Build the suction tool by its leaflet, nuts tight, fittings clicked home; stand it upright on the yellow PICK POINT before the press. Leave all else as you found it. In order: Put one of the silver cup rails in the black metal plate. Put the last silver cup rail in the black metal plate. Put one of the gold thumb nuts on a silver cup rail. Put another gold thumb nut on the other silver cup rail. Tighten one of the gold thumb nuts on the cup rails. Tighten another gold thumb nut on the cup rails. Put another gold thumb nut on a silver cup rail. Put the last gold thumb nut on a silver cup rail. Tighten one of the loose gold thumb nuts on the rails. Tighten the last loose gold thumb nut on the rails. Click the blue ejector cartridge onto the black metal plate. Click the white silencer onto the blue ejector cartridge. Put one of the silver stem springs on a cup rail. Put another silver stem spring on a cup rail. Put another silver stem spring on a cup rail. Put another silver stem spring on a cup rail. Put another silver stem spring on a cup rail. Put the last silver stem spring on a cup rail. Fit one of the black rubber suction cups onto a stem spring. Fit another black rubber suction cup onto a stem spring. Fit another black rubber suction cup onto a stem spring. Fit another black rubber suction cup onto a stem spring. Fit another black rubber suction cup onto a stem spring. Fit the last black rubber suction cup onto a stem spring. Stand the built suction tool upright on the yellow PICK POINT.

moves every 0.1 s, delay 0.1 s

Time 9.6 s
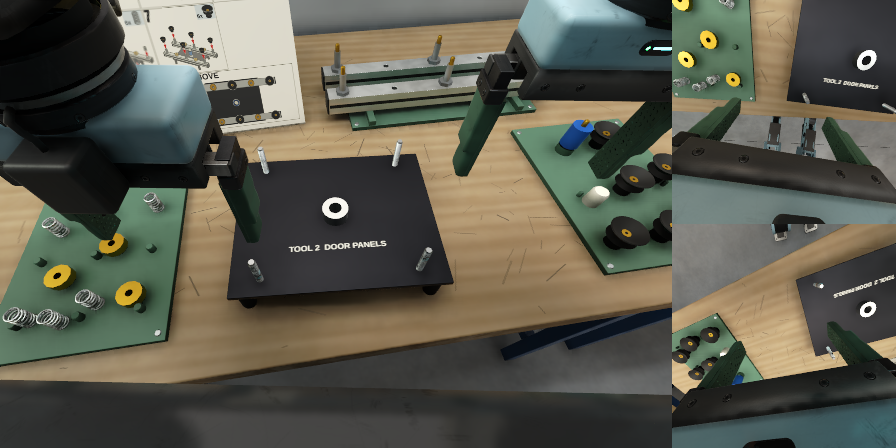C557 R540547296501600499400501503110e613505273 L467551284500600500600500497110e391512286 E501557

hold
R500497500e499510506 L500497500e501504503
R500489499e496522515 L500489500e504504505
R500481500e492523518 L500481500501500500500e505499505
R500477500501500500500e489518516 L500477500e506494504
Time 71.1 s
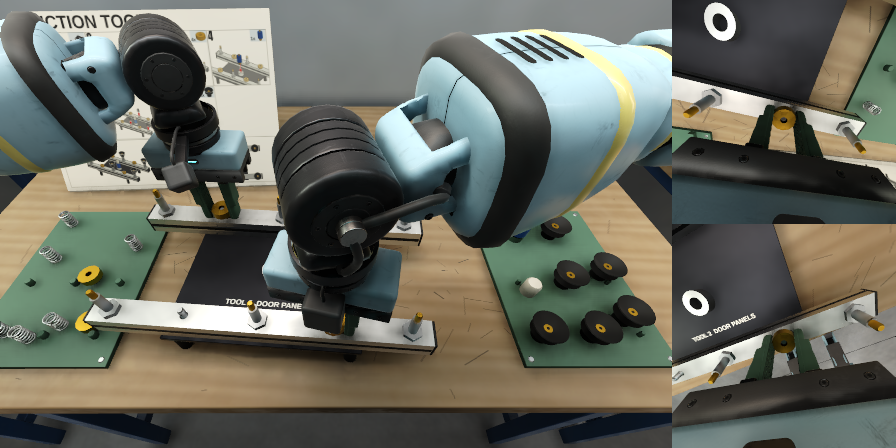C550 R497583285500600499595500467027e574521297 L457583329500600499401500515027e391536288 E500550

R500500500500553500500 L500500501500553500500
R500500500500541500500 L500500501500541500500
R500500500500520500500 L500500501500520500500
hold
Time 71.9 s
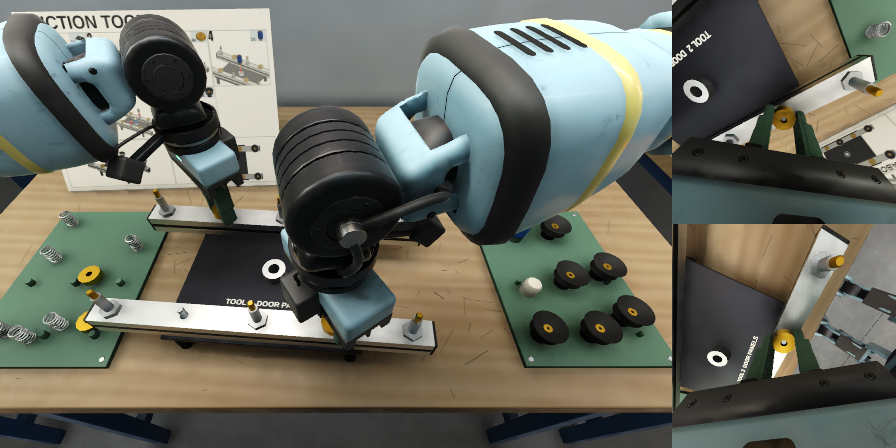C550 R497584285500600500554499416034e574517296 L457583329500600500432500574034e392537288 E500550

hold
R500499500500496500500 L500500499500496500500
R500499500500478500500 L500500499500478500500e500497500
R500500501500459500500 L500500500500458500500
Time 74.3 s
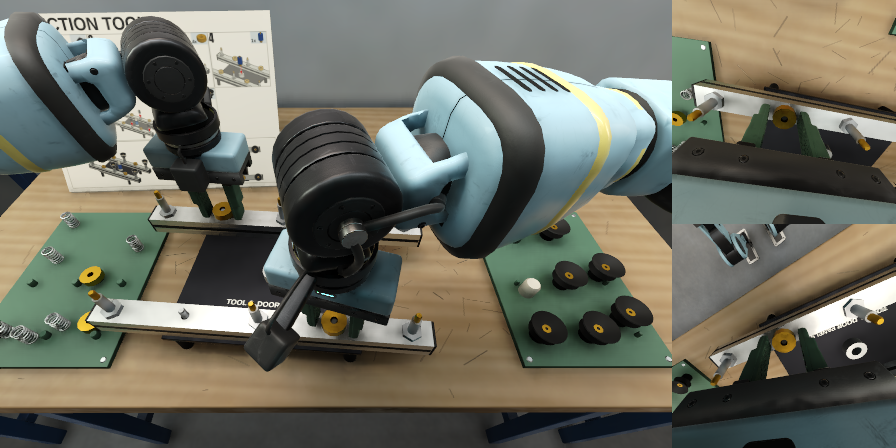C550 R497584285500600499402500519038e574531299 L457584329499600500600501499038e392535288 E500550

R500500500500448500500 L500500500500448500500e498497499
R500500500500447500500 L500500500500448500500
R500500500500447500500 L500499500500447500500
R500500500500448500500 L500499500500447500500
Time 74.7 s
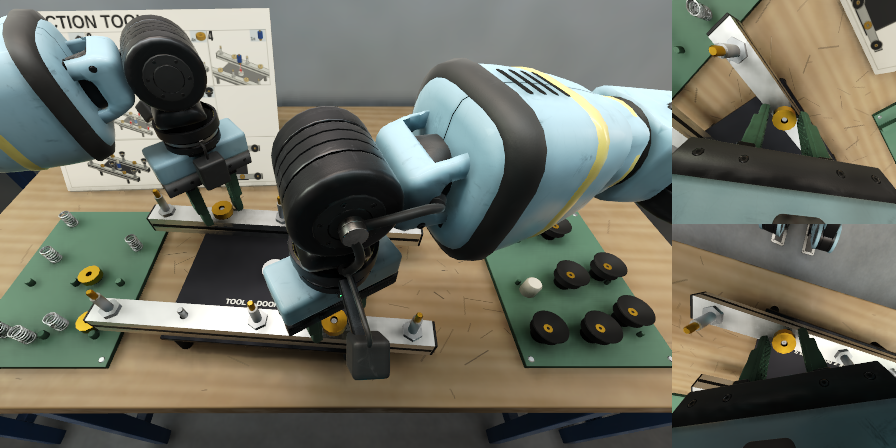C550 R497583285500600499417500444038e574533299 L457583329499600500572501570038e392535288 E500550

R500500500500448500500e500501500 L500501500500448500500e498497499
R500500500500451500500 L500501500501451500500
R500500500500469500500 L500499500501469500500
R500500500500489500500 L500500500500489500500
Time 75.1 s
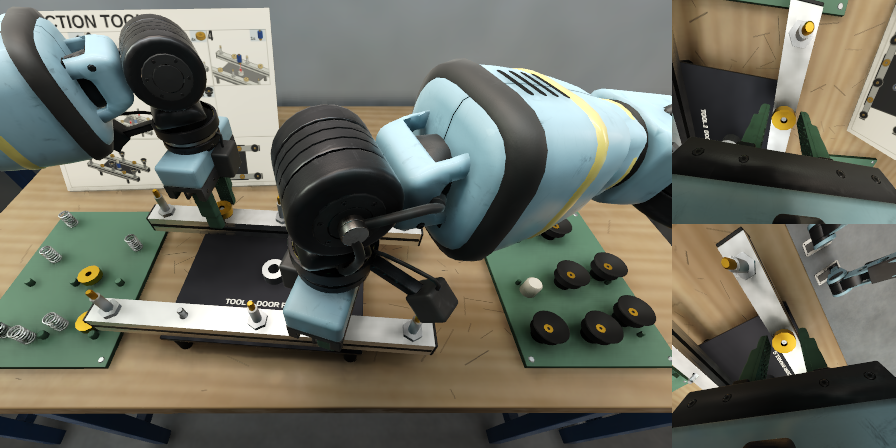C550 R497583285500600499475499403038e574534299 L457583329499600500507500600038e391534288 E500550

hold
hold
R500500500500500500462 L500500500500501500462
hold
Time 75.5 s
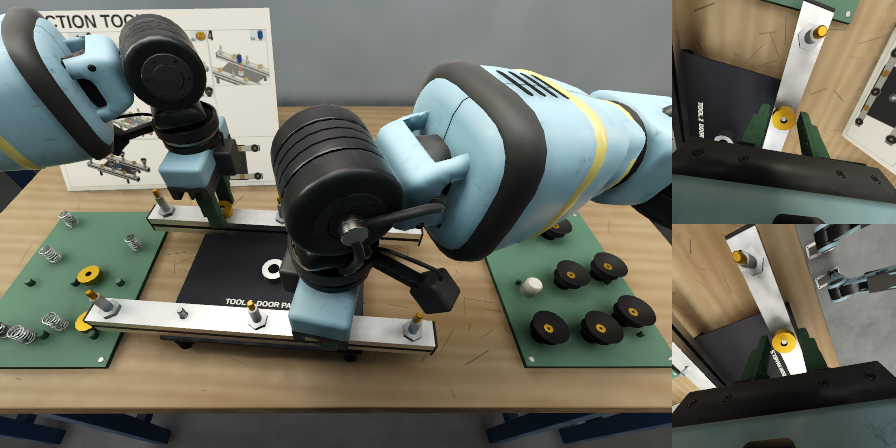C550 R497583285500600499479499402038e574535299 L457583329499600500503500600038e391534288 E500550

hold
hold
R500500500500504500500 L500500500500503500500
R500500500500522500500 L500500500500521500500
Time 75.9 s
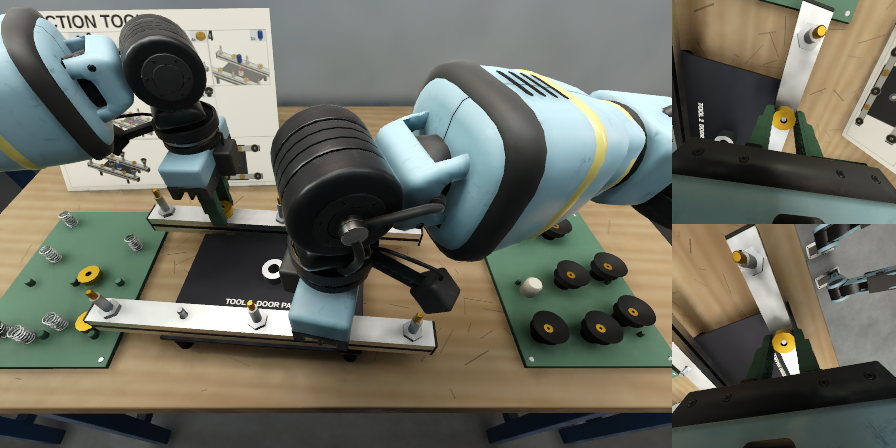C550 R497583285500600499477499403027e574535299 L457583329499600500505500600027e391534288 E500550

R500500500500542500500 L500500500500541500500
R500500500500551500500 L500500500500551500500e500500500
R500500500500552500500e502495500 L500500500500553500500
R500500500500552500500 L500500500500553500500
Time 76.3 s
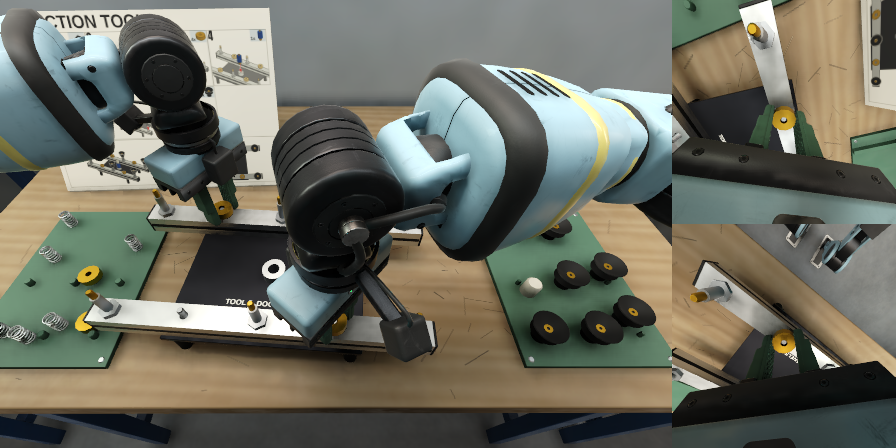C550 R497583285500600499420500439027e574533298 L457583329499600500568500574027e391534288 E500550

R500500500500553500500 L500500500500552500500e500501500
R500500500500553500500 L500500499499553500500
R500500500500553500500 L500500499499553500500
R500500500500552500500e500494499 L500500499499552500500e500499500
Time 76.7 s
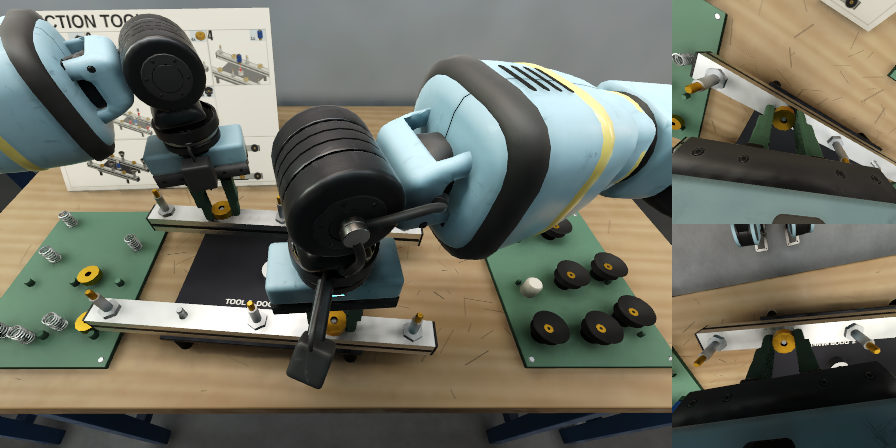C550 R497583285500600499400500504027e574532298 L457583329500600500599500514027e391535288 E500550

R500500500500553500500 L500500499499552500500
R500500500500553500500 L499500499500552500500
R500500500499553500500e500493499 L499500499500553500500
R500500500499552500500 L499500499500553501500
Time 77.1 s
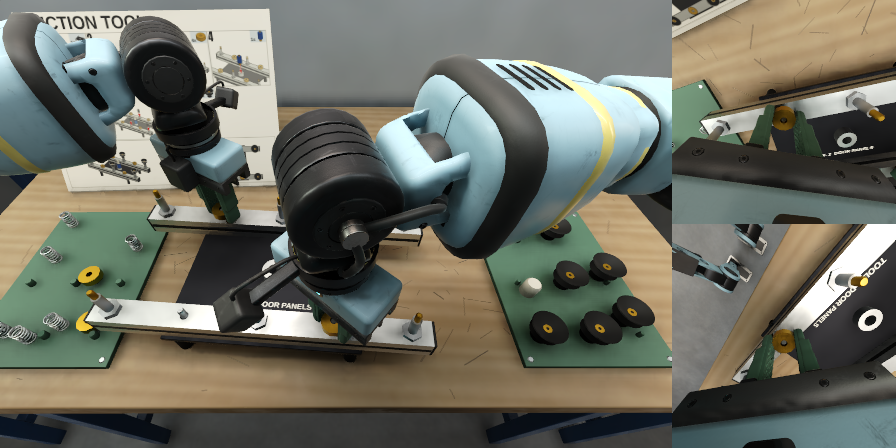C550 R497584285500600500440500580027e574530298 L457584329500600500574500433027e391536288 E500550

R500500500500552500500 L499500499500553501500
R500500500500553500500 L499500500500552501500e501499501
R500500500499553500500 L499500500500553501500
R500500500499553500500e500492499 L499500500500553501500
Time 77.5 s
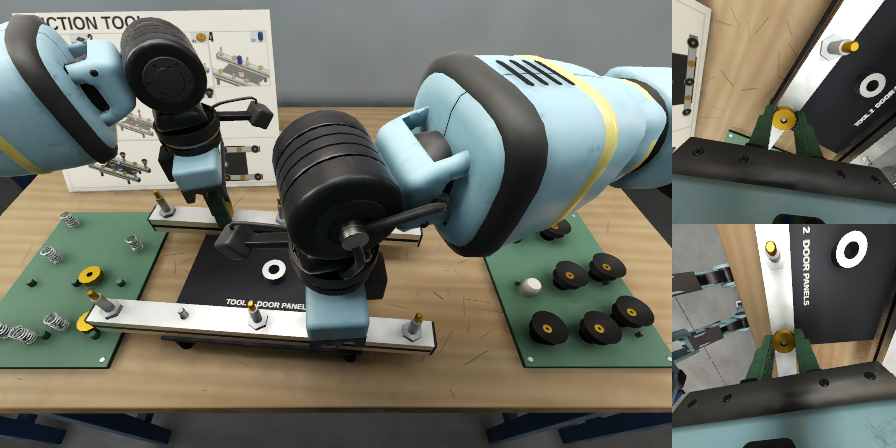C550 R497584285500600500514500599027e574528298 L457584329500600500504500400027e391536288 E500550

R500500500499552500500 L498500500500552501500
R500500500499553500500 L499500500500552501500e500499500
R500500500499553500500 L499500500500552501500
R500500500499552500500 L499500501500553500500
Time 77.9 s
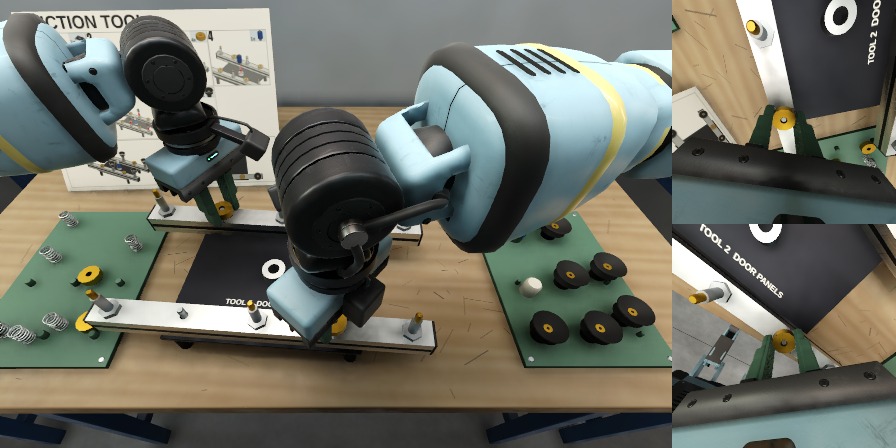C550 R497584285500600500574500568027e574525298 L457584329500600500440500420027e392536288 E500550

R500500500499552500500 L499500501500553500500e500499500
R500500500499553500500 L499500501500552500500
R500500500499553500500e500490498 L499500501500552500500
R500500500499553500500 L499500501501553500500
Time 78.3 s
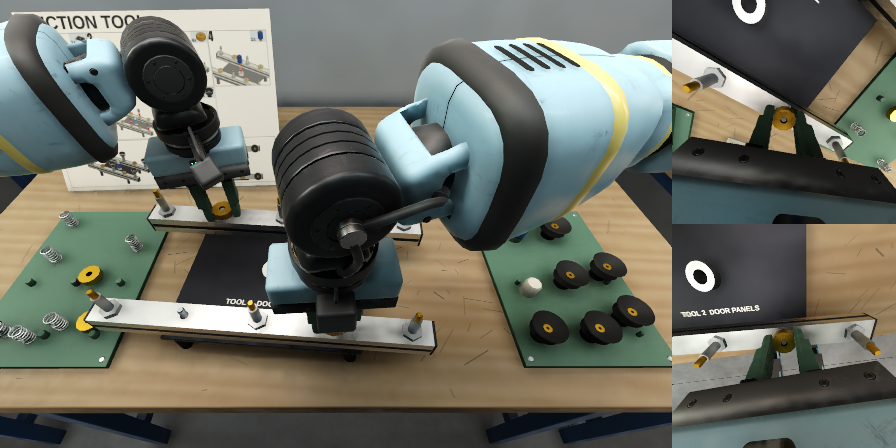C550 R497584285500600500600500496027e574523297 L457584329500600499401500486027e392536288 E500550

R500500500500552500500 L499500501500553500500e500499500
R500500500500552500500 L500500501500552500500
R500500500500549500500 L500500501500548500500
R500500500500531500500 L500500501500531500500
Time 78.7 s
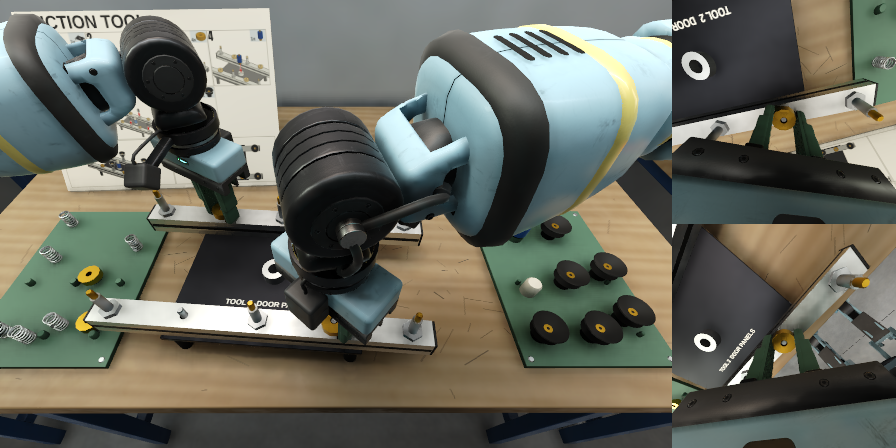C550 R497584285500600500562499421027e574518296 L457584329500600499425500566027e392537288 E500550

R500500500500511500500
L500500501500502500500
hold
hold
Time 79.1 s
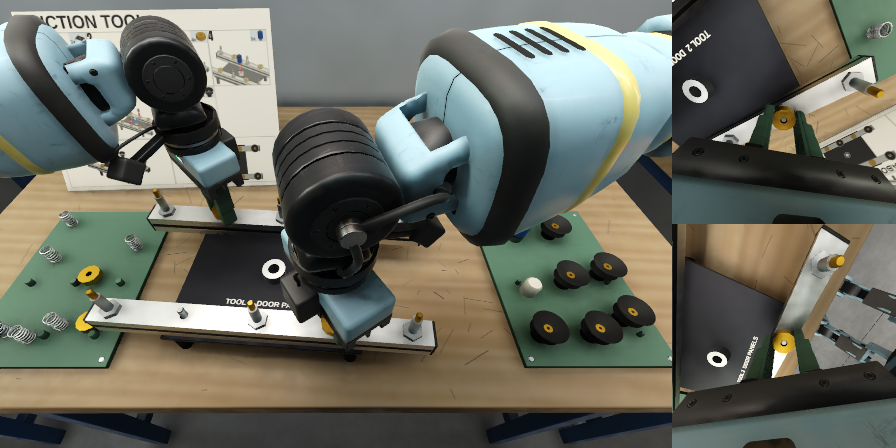C550 R497584285500600500554499416027e574518296 L457584329500600499432500573027e392537288 E500550

R500500500500500500511 L500500501500499500511
hold
hold
hold
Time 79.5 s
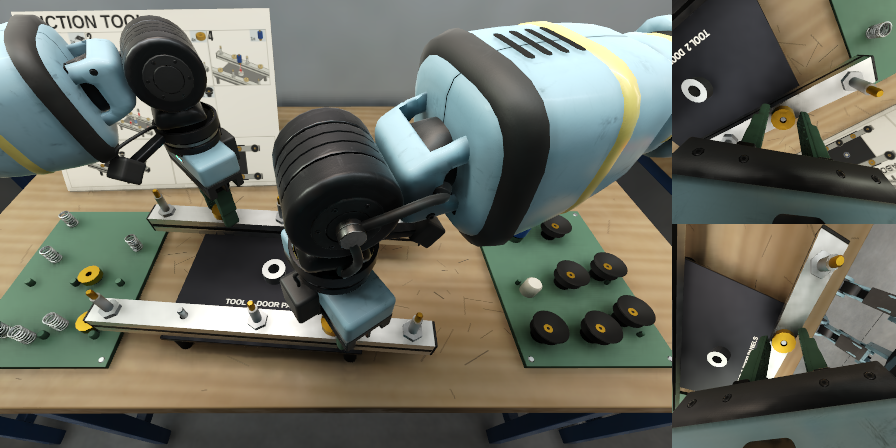C550 R497584285500600500554499416038e574518296 L457584329500600500432500573038e392537288 E500550

R500500500500497500500 L500499499500497500500
R500500500500479500500 L500499499500478500500e500497500
R500500500500459500500 L500500500501458500500
R500500501500449500500 L500500501501449500500
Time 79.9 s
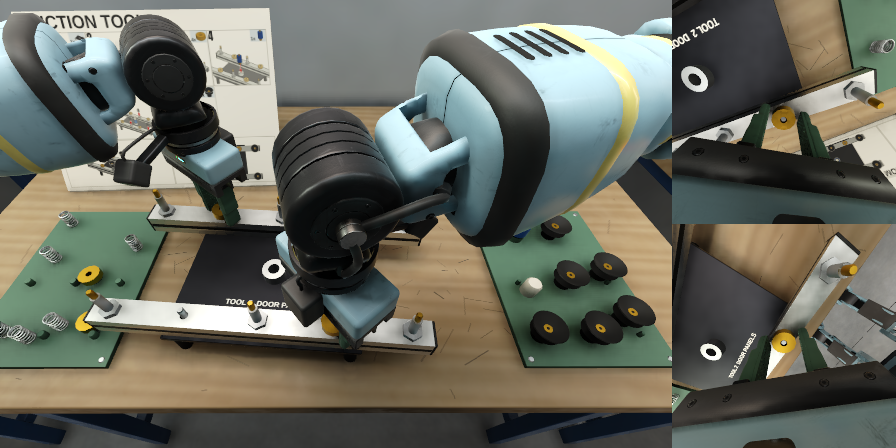C550 R497584285500600500571499429038e574518296 L457583329500600500417500556038e392537288 E500550

R500500501500447500500 L500501500500448500500e500499500
R500500500500447500500 L500500500500447500500
R500500500500448500500 L500500500500448500500
R500500500500448500500e501505501 L500501500500448500500e500499500
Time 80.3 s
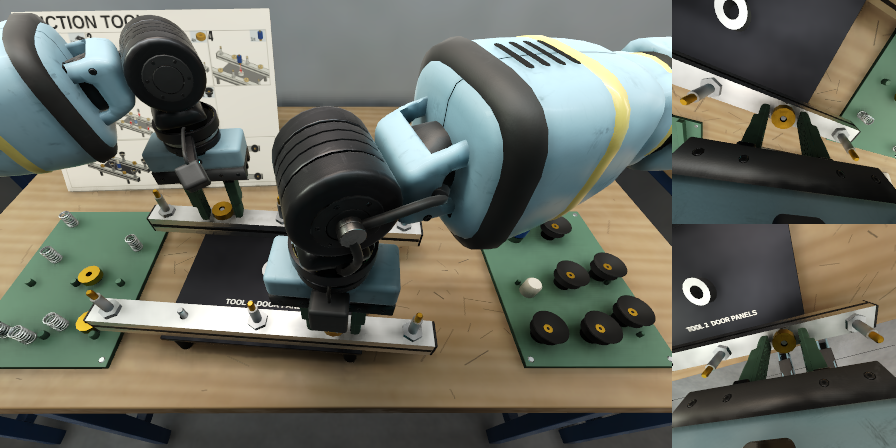C550 R497584285501600499600499500038e574522297 L457583329499600500402500482038e392536288 E500550

R500500500500448501500 L500500500500448500500
R500500500500447501500 L500499500500447500500
R500501500500447500500 L500500500500447500500e500499500
R500500500501448500500 L500500500500448500500
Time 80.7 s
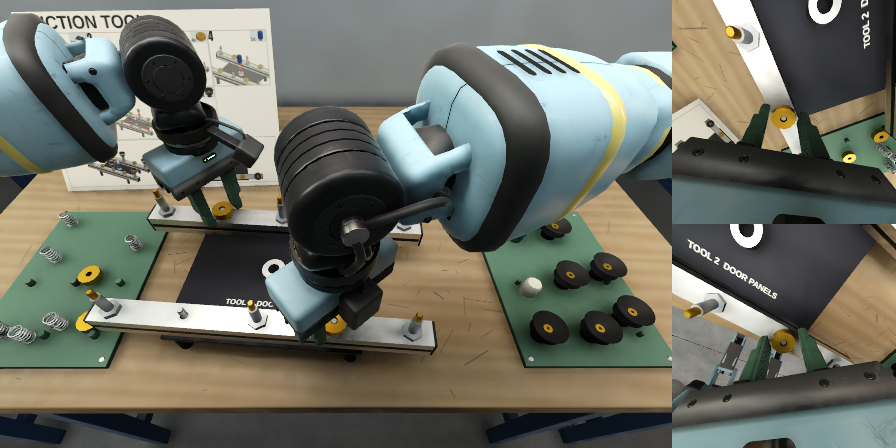C550 R497584285500600499571501570038e575525298 L457584329500600500443500418038e392537288 E500550

R499500499500448500500 L500500500500448500500
R500500499500447500500e500504501 L500501500500447500500e500498500
R500500500500447500500 L500500500500447500500
R500500501500448500500 L500499500500448500500
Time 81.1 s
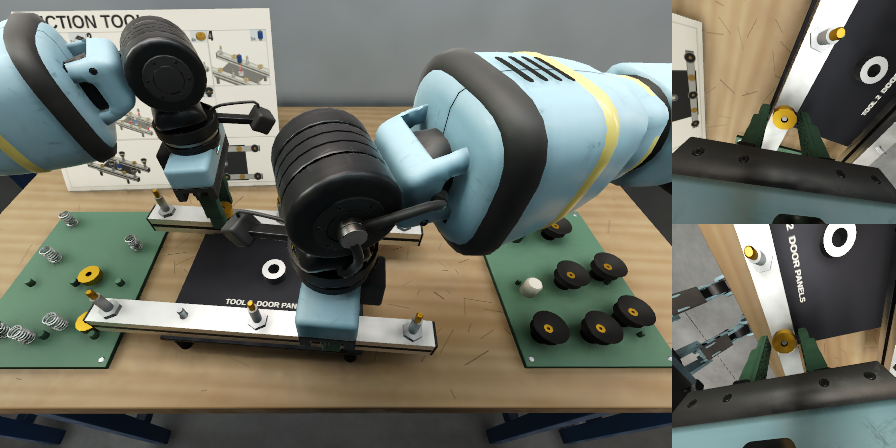C550 R497583285500600499500501600038e574528298 L457583329500600500519500402038e392536288 E500550

R500500500500448500500 L500500500500448500500
R500500500500448500500 L500500500500448500500e500498500
R500500500500448500500 L500500500500448500500
R500500500500447501500e502503500 L500500500500447500500
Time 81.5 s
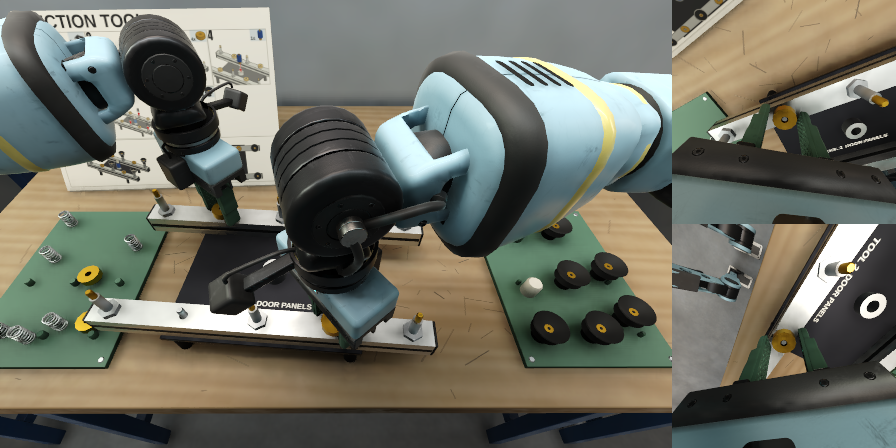C550 R497583285501600499423501564038e574531298 L457583329500600500587500451038e392535288 E500550

R500500500500447501500 L500500500500447500500
R500501500500447500500 L500500500500447500500e500498500
R500501500500447500500 L500500500500448500500
R500500500500448500500 L500500500500448500500
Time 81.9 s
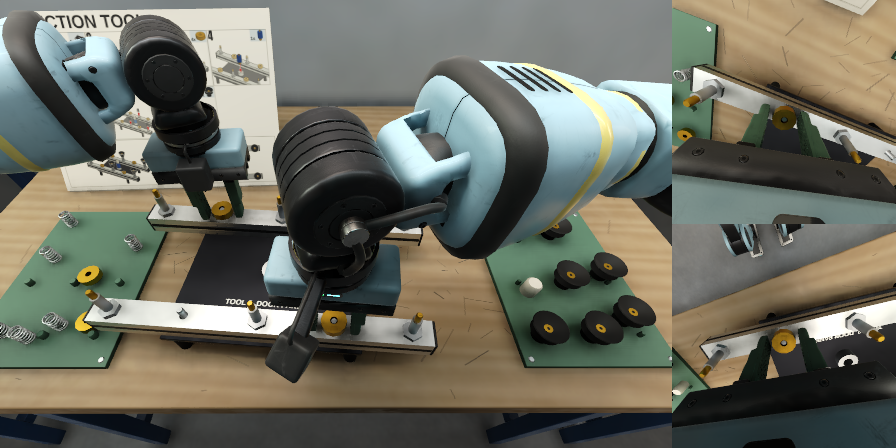C550 R497583285500600499400500490038e574533298 L457583329500600500596500528038e392535288 E500550

R500499500501448500500 L500500500500448500500e499497499
R500500500501448500500 L500500500500448500500
R500500500500447500500 L500499500500447500500
R500501500500447500500e499501500 L500501499500447500500
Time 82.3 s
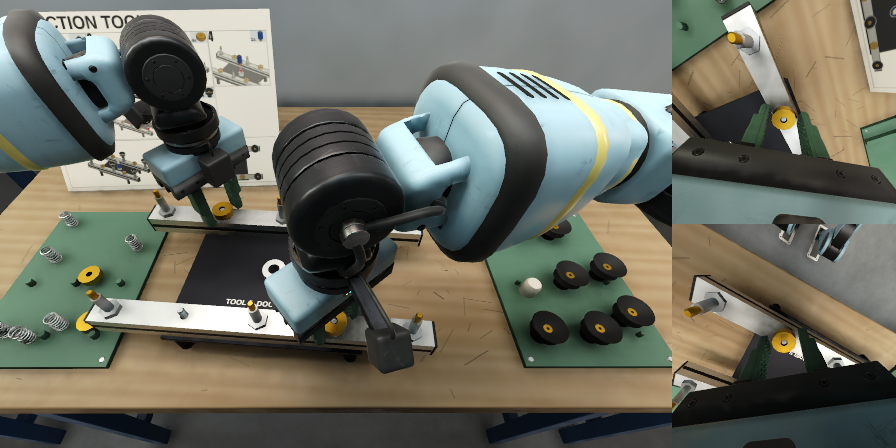C550 R497584285500600500429500430038e574534299 L457584329500600500557501582038e392535288 E500550

R500500500500451500500 L500500500501451500500
R500500500500470500500 L500500500500469500500e500497500
R500500500500490500500 L500500500500489500500
hold
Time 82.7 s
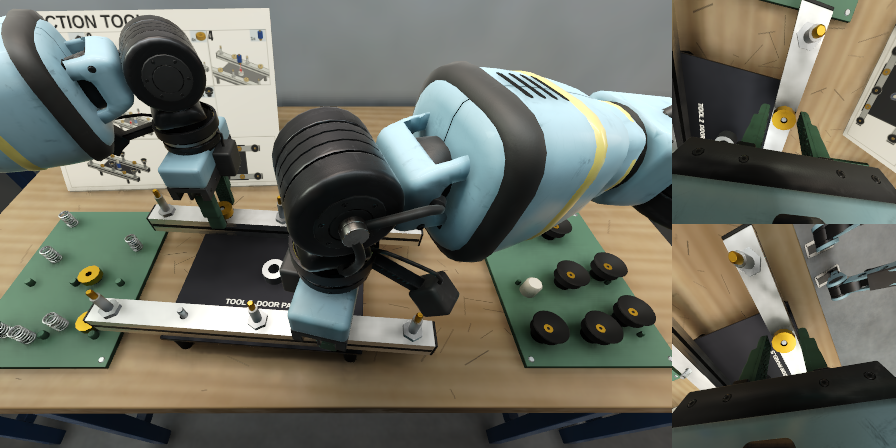C550 R497584285500600499478499402038e574535299 L457583329500600500503501600038e391534288 E500550

hold
R500500500500500500462 L500500500500501500462
hold
L500500500500500500500
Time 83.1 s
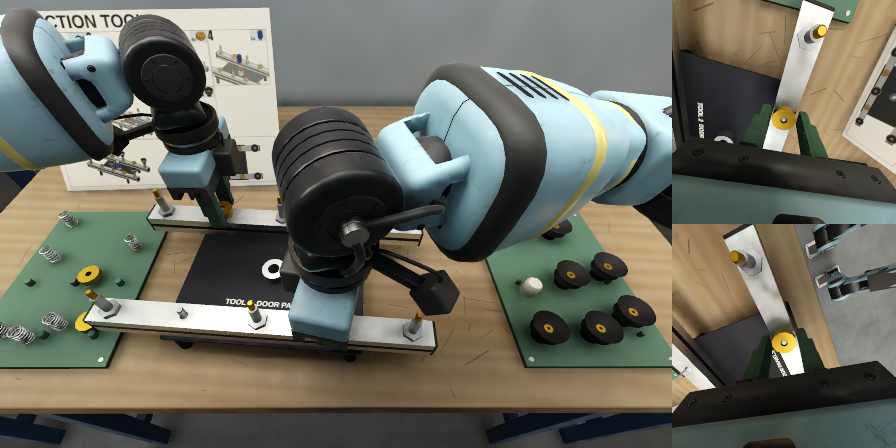C550 R497583285500600499478499402028e574535299 L457583329500600500504500600029e391534288 E500550

hold
R500500500500504500500 L500500500500503500500
R500500500500522500500 L500500500500522500500
R500500500500542500500 L500500500500542500500
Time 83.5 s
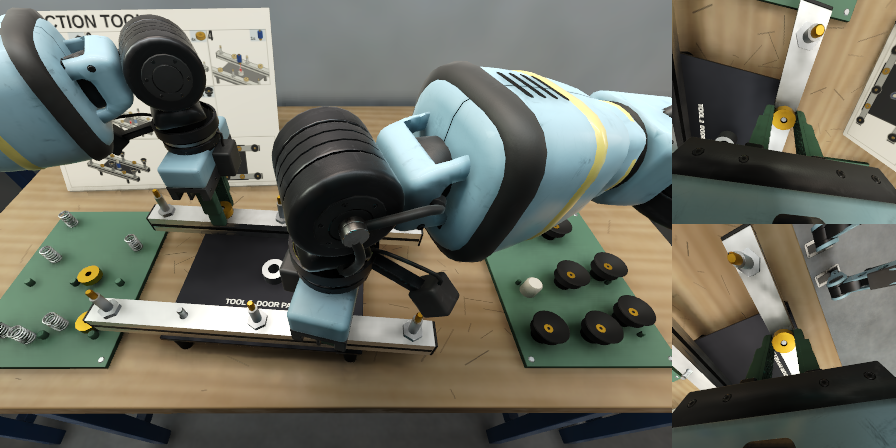C550 R497583285500600499472499404027e574535299 L457583329500600500509500600027e391534288 E500550

R500500500500551500500 L500500500500551500500e500500500
R500500500500553499500 L500500500500552500500
R500500500500553499500e500494500 L500500500500552500500
R500500500500553500500 L500500500500553500500
